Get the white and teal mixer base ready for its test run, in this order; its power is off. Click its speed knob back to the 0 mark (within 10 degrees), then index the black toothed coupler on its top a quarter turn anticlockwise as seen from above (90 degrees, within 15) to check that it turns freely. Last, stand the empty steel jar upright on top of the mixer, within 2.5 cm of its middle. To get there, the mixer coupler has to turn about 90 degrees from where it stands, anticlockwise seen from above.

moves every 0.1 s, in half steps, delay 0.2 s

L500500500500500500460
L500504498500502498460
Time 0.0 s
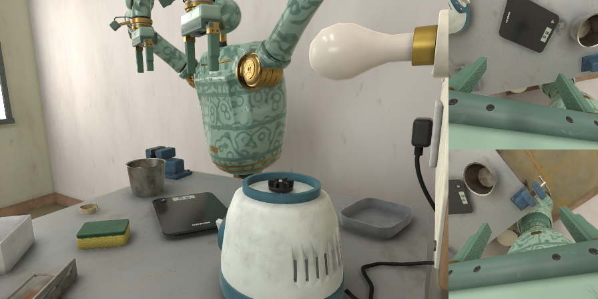C512 R437491519500600500452500588110e418447588 L492496433500600499452500588110e561443453

L503512492498506498460
R502498502 L503522482498512494460
L502534474499518490466
L502544468501522486500
L502550462503526482500
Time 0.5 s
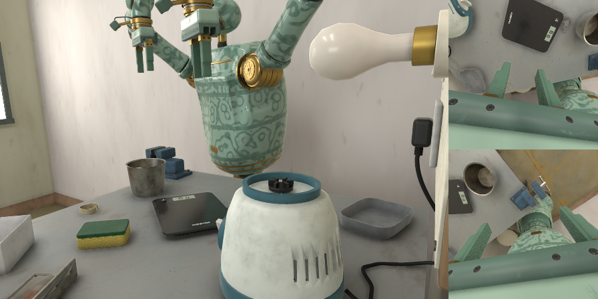C512 R437491519500600500452500588110e418447588 L492501429504600499460503591036e558445450

L505552460507528478500
L504552462509528479500
L504552462509526479500
L502550462507526478500
L503550460507528478500
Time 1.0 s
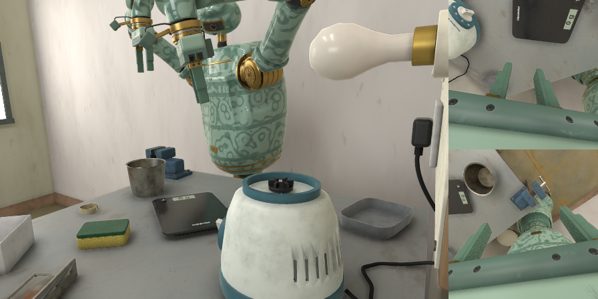C512 R437491519500600500452500588110e418447588 L493515418524597503484501599036e546451442

L505552460507528478500
L505554458507530478500e449540477
L503554456505530480500
L503554456505528480500
L503554456505530480500
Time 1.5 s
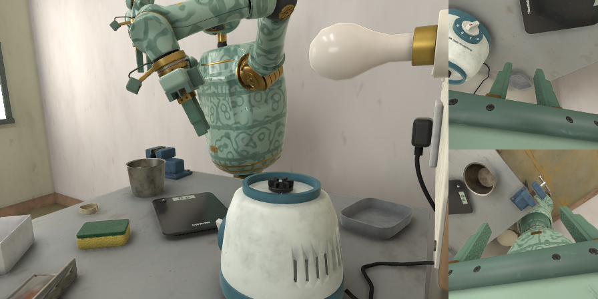C512 R437491519500600500452500588110e418447588 L494530407544590501511494599036e531460436

L503554456505530480500
L501554456505530480500
L501554456505530480500
L501554454505530480500
L501552454505530480500
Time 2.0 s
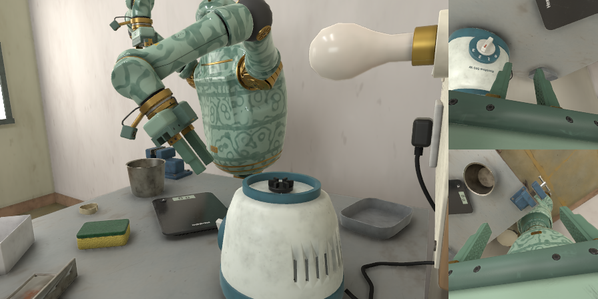C512 R437491519500600500452500588110e418447588 L494545394561579492535482592036e517472434

L501552454505530480500
L501548458505528482500
L500542464503526486500
L500536472503520488500
L499524482503514492500
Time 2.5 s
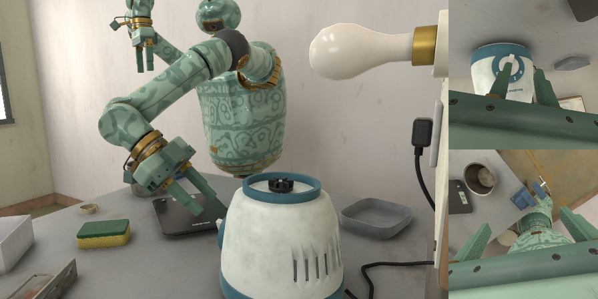C512 R437491519500600500452500588110e418447588 L495558383571568480553468579036e505488435

L497508488
L498500494498504500500
hold
hold
hold
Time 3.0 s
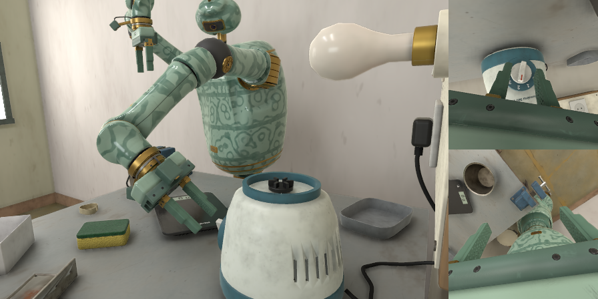C512 R437491519500600500452500588110e418447588 L495562380572565475557465575036e497489438

hold
hold
L502496502
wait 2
L500498500
hold
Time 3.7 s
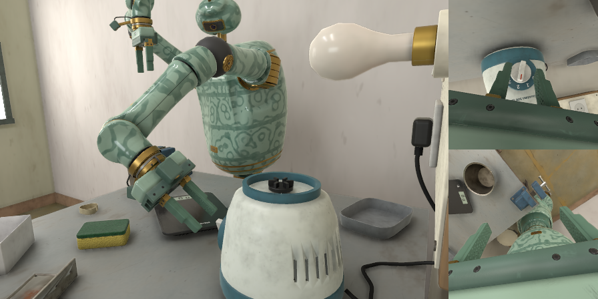C512 R437491519500600500452500588110e418447588 L495561380572565475557466575036e497488438

L502500500
L506500496
L512500493
L519504489
L523510487
L523514491e490500505
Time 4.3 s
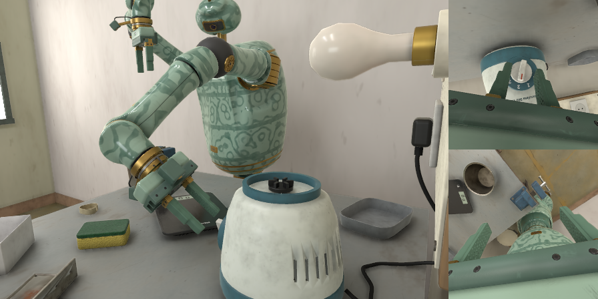C512 R437491519500600500452500588110e418447588 L497562378572565475557466575036e499489438

L520512495e488498507
L514508497
L510506499
hold
hold
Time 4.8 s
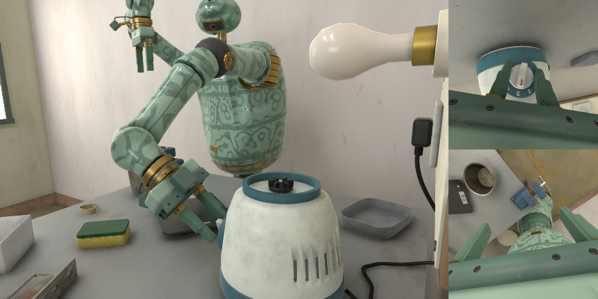C512 R437491519500600500452500588110e418447588 L502565376572565475557466575036e497489438

L500498500500500500464
hold
hold
hold
hold
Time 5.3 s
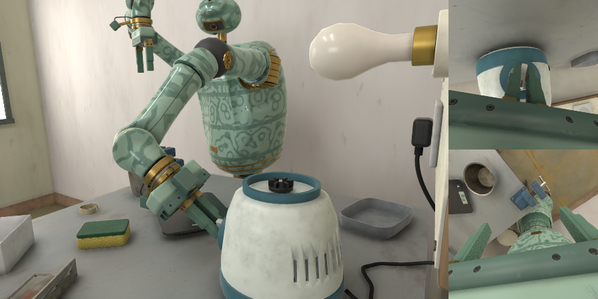C512 R437491519500600500452500588110e418447588 L502565376571565475557466575009e497489439

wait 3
L500500500496498504500
L500500498492498507500e516486493
L498500498483498513500
L498500498477498517500e527466490
L498500498475500520500e533464488
L498498498473500520500e535466490
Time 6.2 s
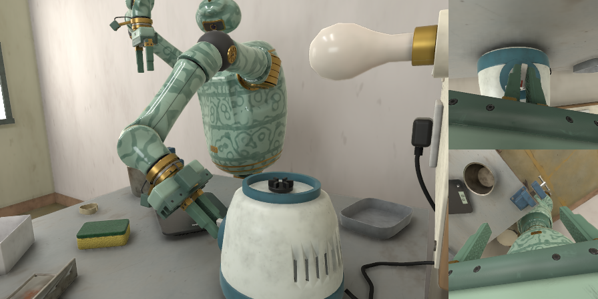C512 R437491519500600500452500588110e418447588 L502565376566568468559480578009e501483437

R500500500 L500498498473500520500e535472490
L500498498473500522500e533474492
L500498500473500520500e533482492
L500498500473498520500e537486492
L500496500473498522500e531490492
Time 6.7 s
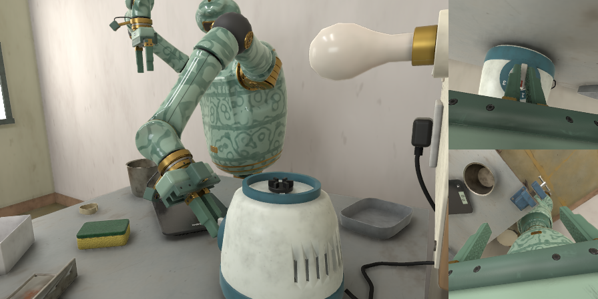C512 R437491519500600500452500588110e418447588 L501565375552569449560513579009e511475435

L500496500473498522500
L500496500475498520500e524496494
L502496500475500520500e533506488
L502496500473500522500
L502496500473498522500
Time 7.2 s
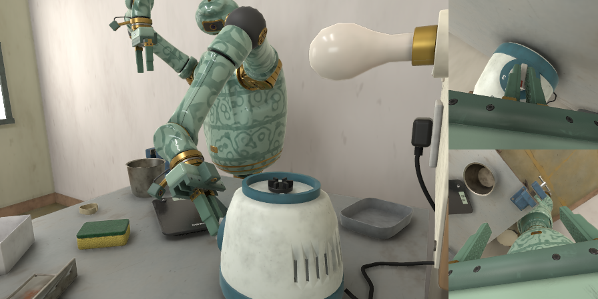C512 R437491518500600500452500588110e418447588 L501565375539562432554544571009e518474433

L502496500475498522500
L502496500475498522500
L502496500475498522500
L502496500475498522500
L502496500475498522500
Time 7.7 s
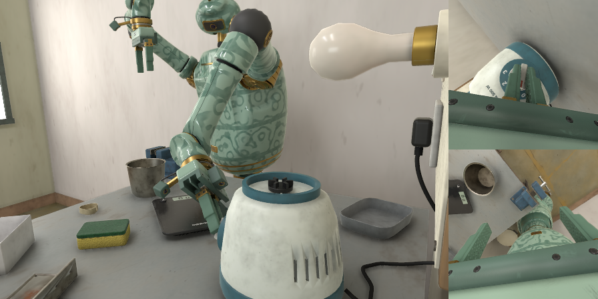C512 R437491519500600500452500588110e418447588 L500565375528550418544569558009e519475432

L504496500477498521500
L504498500483498515500
L504498500489498511500
hold
L504498500500498502527
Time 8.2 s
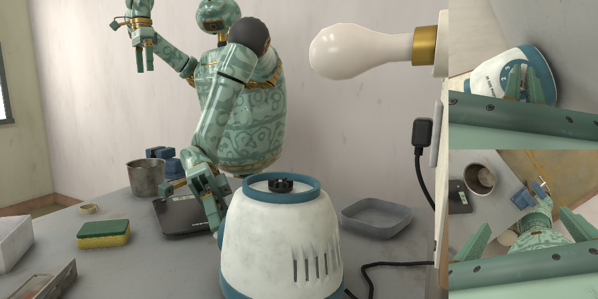C512 R437491519500600500452500588110e418447588 L500565375521535409531586540009e518480432

hold
hold
L502500502500500502500
hold
hold
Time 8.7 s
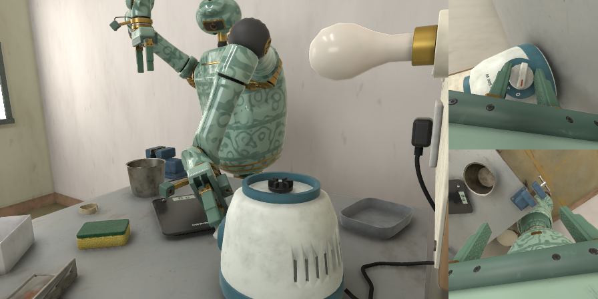C512 R437491519500600500452500588110e418447588 L500565375521535409530587540036e518480432

hold
L499496508
L497492514
L497484522502498502500
L496476524506496506515
L499464522509494513500
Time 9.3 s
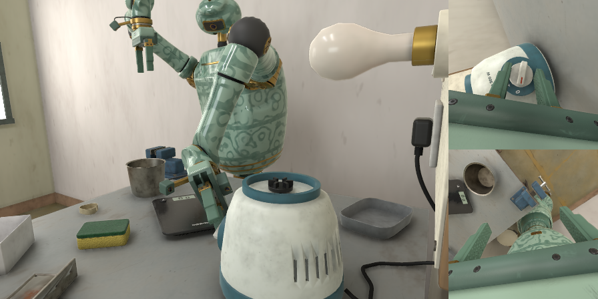C512 R437491519500600500452500588110e418447588 L500563377521536409529587541036e518479432

L501458516511492517500
L502452506515490523500
L504448498518488527500
L508448493518488527500
L511448489518488527500
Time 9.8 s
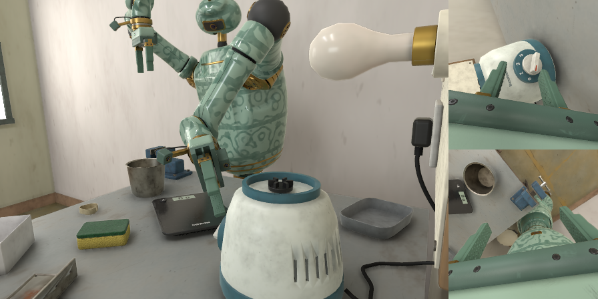C512 R437491519500600500452500588110e418447588 L500552381520551416509584553051e533468433

L513450485518488527500
L515452483518488529500
L517452483518488529500e563484522
L517452481518488527500
L517452479518488527500
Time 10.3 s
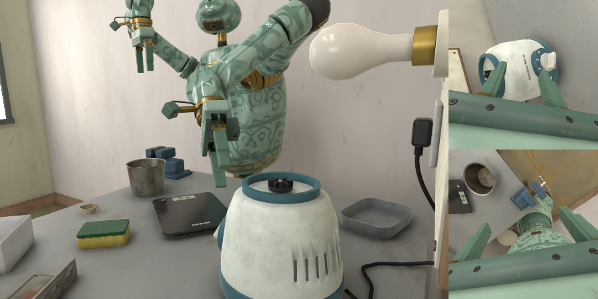C512 R437491519500600500452500588110e418447588 L504540377512569429481572567051e555463438

L520456477518488527500
L524460475520488527500
L526464474520488527500
L528472472518486527500
L528480470518486527500
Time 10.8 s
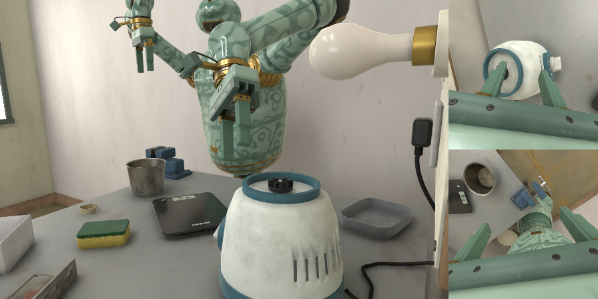C512 R437491519500600500452500588110e418447588 L510529371498583444457550575051e566462443

L528492468518488527500
L530504466518488529500
L532516466520488529500
L530522468518488527500
L524524473517490523500
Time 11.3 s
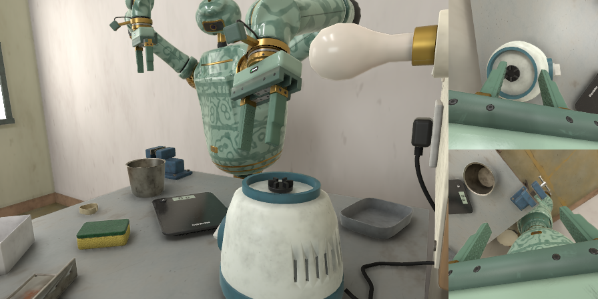C512 R437491519500600500452500588110e418447588 L518528362480589459438521576051e572470442

L519522479513490521500
L513518487509492515500
L508510493507496508500
L504506498504498504500
hold
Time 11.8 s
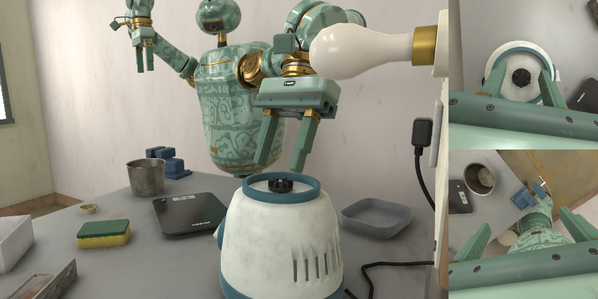C512 R437491519500600500452500588110e418447588 L522534357467589467431501572051e572479440

L500498500
hold
hold
L502504502
L502508504
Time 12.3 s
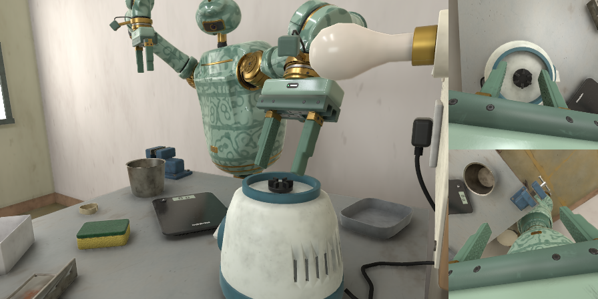C512 R437491519500600500452500588110e418447588 L522534357467589467430500572051e572479440

L500514504
L500518506
L500520506
L500518502
L500514502
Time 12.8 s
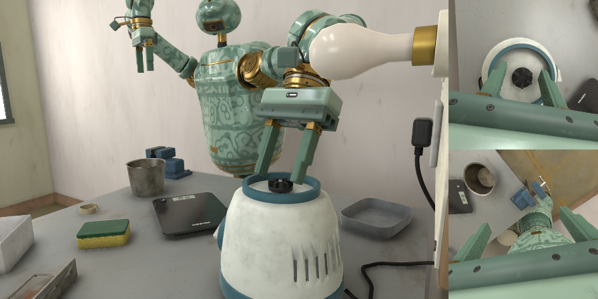C512 R437491519500600500452500588110e418447588 L522538358467588467430500572051e572479440

L502508500
L502504500
hold
L500498502
L500498502500500502460
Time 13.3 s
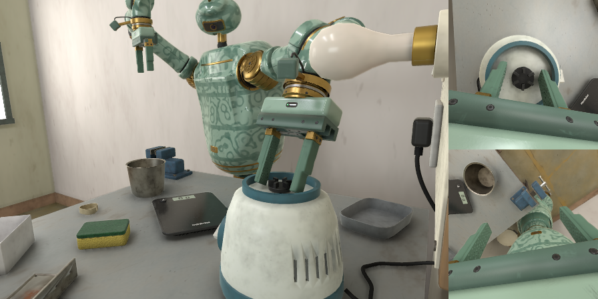C512 R437491519500600500452500588110e418447588 L522541358467588467430500572051e572480440

L500498502500500502460
L500498500500500500460
L502498498500500500490
L502498498500500500490
L502498500500500500490
hold
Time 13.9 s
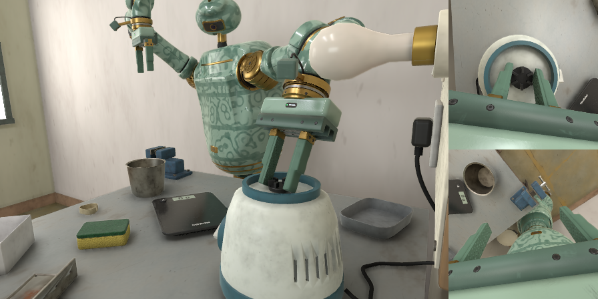C512 R437491519500600500452500588110e418447588 L522541358466588467431500572033e572480440

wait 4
L502498498500494500500
L502498498500488500500
L502498498500480500500
L502498498500472500500
L502498498500468500500
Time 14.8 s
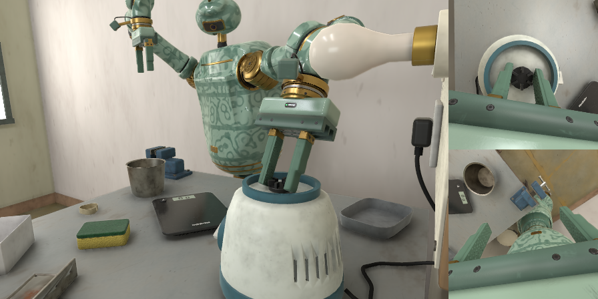C512 R437491519500600500452500588110e418447588 L522541358469588465425500566033e572478440

L502498498500466500500
L502498498500466500500
L502498498500466500500
L502498500500466500500
L502500500500464500500
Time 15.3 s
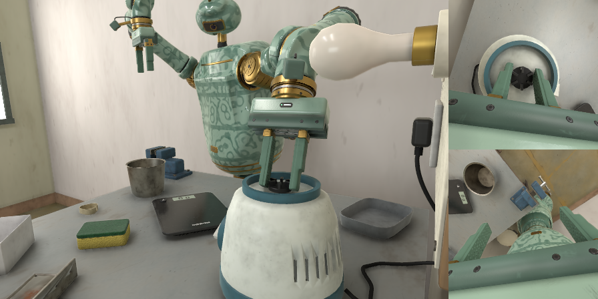C512 R437491519500600500452500588110e418447587 L523541357482588457408500538033e570473440

L500500500500464500500
L500500500500466500500
L500500500500466500500
L500500502500466500500
L500502502500464500500e464480494
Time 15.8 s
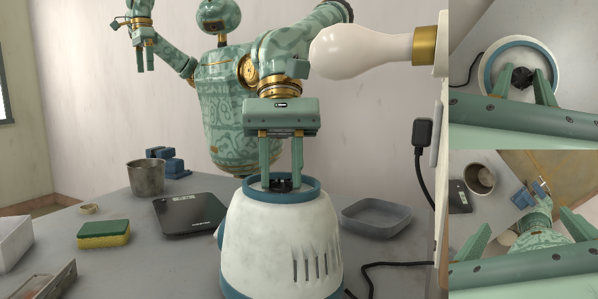C512 R437491519500600500452500588110e418447587 L524541357497588453400500506033e564469439

L500502502502466500500
L500502502502466500500
L500502502502466500500
L498502502500464500500
L498504502500464500500
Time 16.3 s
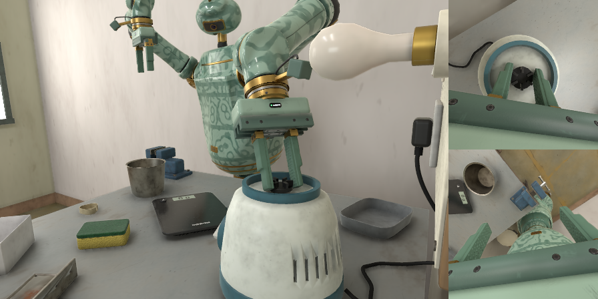C512 R437491519500600500452500588110e418447588 L525540357513588455404500473033e555464437

L498504502500466500500
L498504502500466500500
L498504504500466500500
L496506504502468500500
L496506502502476500500
